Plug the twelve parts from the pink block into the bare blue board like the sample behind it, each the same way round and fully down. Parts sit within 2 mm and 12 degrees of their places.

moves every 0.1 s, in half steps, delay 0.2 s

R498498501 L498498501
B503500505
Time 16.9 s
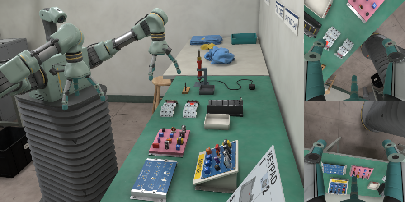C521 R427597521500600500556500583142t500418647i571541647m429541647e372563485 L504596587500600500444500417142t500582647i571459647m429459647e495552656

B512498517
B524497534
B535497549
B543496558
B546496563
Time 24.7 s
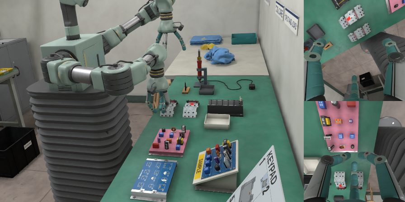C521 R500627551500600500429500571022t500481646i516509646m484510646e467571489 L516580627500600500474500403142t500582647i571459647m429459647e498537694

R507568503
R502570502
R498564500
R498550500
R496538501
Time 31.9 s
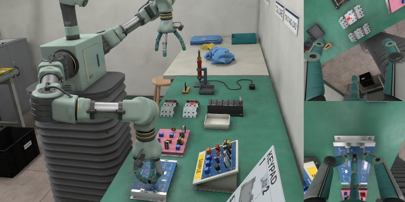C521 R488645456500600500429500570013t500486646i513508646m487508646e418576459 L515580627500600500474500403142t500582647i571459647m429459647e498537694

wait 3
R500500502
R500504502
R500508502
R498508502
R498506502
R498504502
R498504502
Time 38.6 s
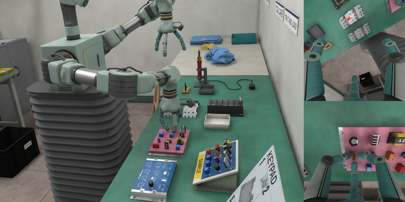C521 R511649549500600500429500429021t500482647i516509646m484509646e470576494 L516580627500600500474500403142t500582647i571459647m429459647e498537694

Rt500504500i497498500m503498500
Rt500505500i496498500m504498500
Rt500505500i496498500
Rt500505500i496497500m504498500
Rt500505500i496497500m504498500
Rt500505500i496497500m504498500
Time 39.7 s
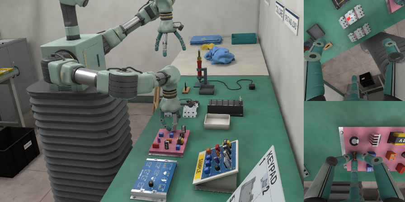C521 R511649549500600500429500429008t500489647i511507647m490506647e470576494 L516580627500600500474500403142t500582647i571459647m429459647e498537694

R498472498m502499499
R497460497
R493446479500512500500
R488438456500526500500
R480452420500548500500
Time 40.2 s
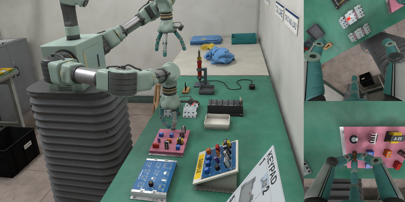C521 R511644548500600500428500430007t500489647i511507647m490506646e470573493 L516580627500600500474500403142t500582647i571459647m429459647e498537694

R471470392500564500500
R465488366500582500500
R462494351500592500500
R460498341500596500500
R459500339498598500500
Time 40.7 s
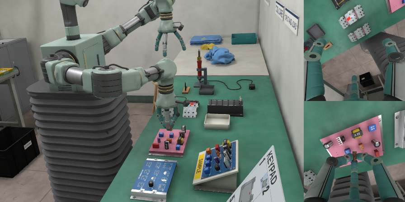C521 R506638526500600500404500471007t500489647i511507647m490506646e455571477 L516580627500600500474500403142t500582647i571459647m429459647e498537694

R459498339498598500500
R460498341498598500500
R461498349500592500500i497496498
R465500362500584500500
R473510389500568500500
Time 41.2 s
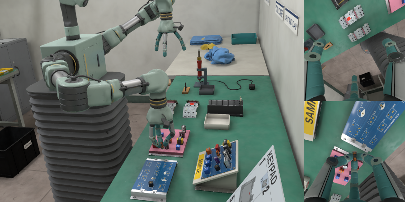C521 R498638492500600500409500540007t500489647i511507647m490506646e433573464 L515580627500600500474500403142t500582647i571459647m429459647e498537694

R479522417498552500500
R487528452498532500500
R493528477
R497520495
R498512500
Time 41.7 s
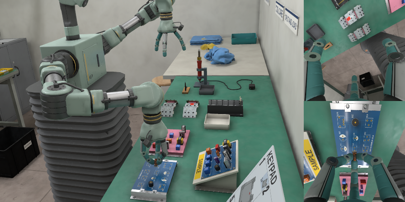C521 R494642475500600500429500570007t500489647i511507647m490506646e425576461 L516580627500600500474500403142t500582647i571459647m429459647e498537694

hold
hold
R498498502m501500500
hold
hold
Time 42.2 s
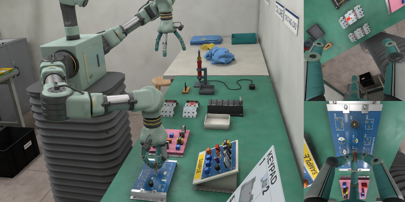C521 R494644475500600500429500570007t500489647i511507647m490506646e425576461 L515580627500600500474500403142t500582647i571459647m429459647e498537694

hold
hold
R499496504
hold
R499496504
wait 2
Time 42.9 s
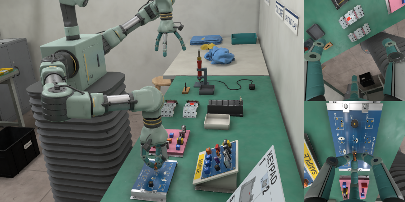C521 R494644475500600500429500570007t500489647i511507647m490506647e425577461 L516580627500600500474500403142t500582647i571459647m429459647e498537694

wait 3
R498502502500504500500
R498506500500506500500
R498508500
R500506500
R500506502
R498506502
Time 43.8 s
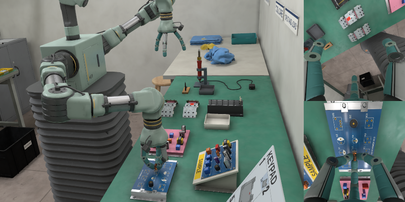C521 R494646475500600500431500572007t500489647i511507647m490506647e425577461 L516580627500600500474500403142t500582647i571459647m429459647e498537694

R498506502
R498504502
R498504502
hold
hold
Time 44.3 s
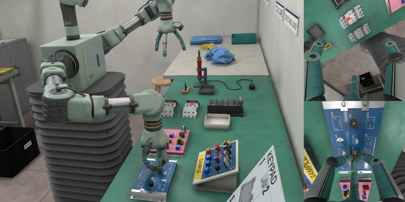C521 R494648475500600500431500572007t500489647i511507647m490506647e425578461 L515580627500600500474500403142t500582647i571459647m429459647e498537694

hold
Rt500501500i498498499
Rt500501500i499500500m500500501
Rt500499500i501501500m499501500
R498496500t500497500i503502500m497502500
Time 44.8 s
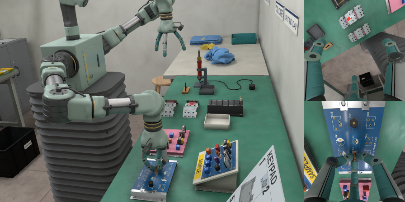C521 R494648476500600500431500572008t500489647i511507647m490506647e426578461 L515580627500600500474500403142t500582647i571459647m429459647e498537694

R498494500t500496500i504502500m496502500
R498486500t500491500i507503500m493504500
R498474500t500491500m493504500
R497462507500498500500t500494499
R499460525500490500500i502501499m497501500
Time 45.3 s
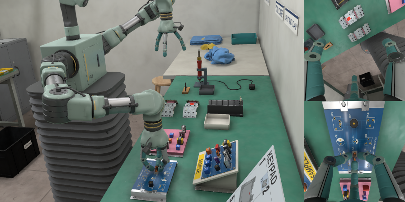C521 R494646475500600500431500572022t500481647i517510647m484510647e425578461 L516580627500600500474500403142t500582647i571459647m429459647e498537694

R501464551500478500500
R506476589500460500500
R509486619500446500500
R511494647500432500500
R513496665500424500500
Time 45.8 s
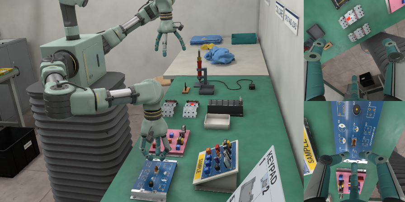C521 R495640487500600500418500558027t500478646i518511646m481511647e429575462 L515580627500600500474500403142t500582647i571459647m429459647e498537694

R511498676500418500500
R512498678500418500500
R510504668502422500500
R510510654502430500500
R508518625502442500500
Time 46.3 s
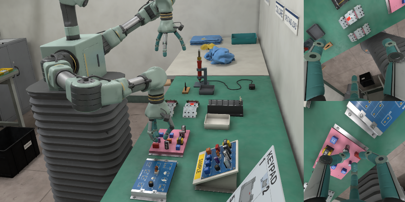C521 R498641523500600499400500504027t500478646i519511646m481511647e449575473 L516580627500600500474500403142t500582647i571459647m429459647e498537694

R505522595500456500500
R500520555500474500500
R498514525
R497506507502496500500
hold
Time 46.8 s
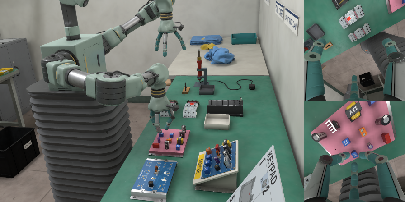C521 R500645542500600499403500474027t500478646i519511646m481511647e462577483 L516580627500600500474500403142t500582647i571459647m429459647e498537694

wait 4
R498498498
hold
hold
R498498498
hold
hold
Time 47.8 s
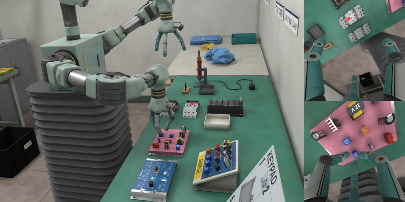C521 R499645541500600500404500473027t500478646i519511646m481511647e461577483 L516580627500600500474500403142t500582647i571459647m429459647e498537694

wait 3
R498504500
R498510500
R498516500
R498518500
R498518500
R498514500
hold
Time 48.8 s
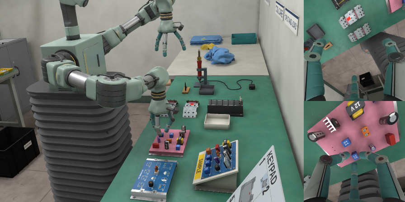C521 R499648542500600500404500473027t500478646i519511646m481511647e461579483 L516580627500600500474500403142t500582647i571459647m429459647e498537694

hold
hold
hold
Rt500505500i496498500m505497500
hold
hold
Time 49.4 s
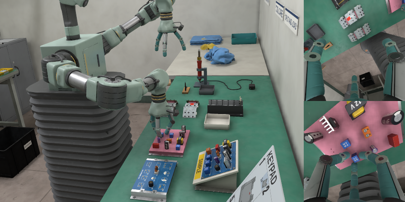C521 R500650542500600500404500473026t500479646i518511646m482510647e461580483 L516580627500600500474500403142t500582647i571459647m429459647e498537694

Rt500505500i496498500m505497500
Rt500501500i499499500m502499499
Rt500502499i497498499m504498498
R498496498
R498492498
R498480498m503499498
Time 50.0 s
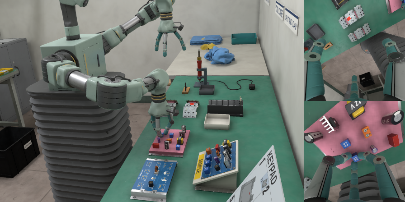C521 R499650542500600500404500473018t500483647i516509647m486508647e461580483 L516580627500600500474500403142t500582647i571459647m429459647e498537694

R498466500
R495456489500510500500
R492450467500524500500
R484456432500546500500
R476470397500568500500
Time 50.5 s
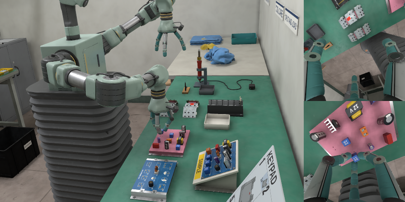C521 R499644540500600500402500478018t500483647i516509647m486508646e460576482 L516580627500600500474500403142t500582647i571459647m429459647e498537694

R470486367500590500500
R464496344500606500500i497499498m502498499
R461498330500616500500
R460498325500620500500
R461498330498618500500
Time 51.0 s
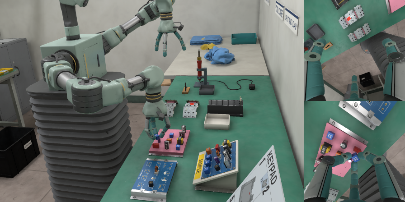C521 R494640512500600501409500541018t500483647i515509646m486508646e440576467 L516580627500600500474500403142t500582647i571459647m429459647e498537694

R464498342498610500500
R469500363498594500500
R474506393498574500500
R484512428500552500500
R489520461
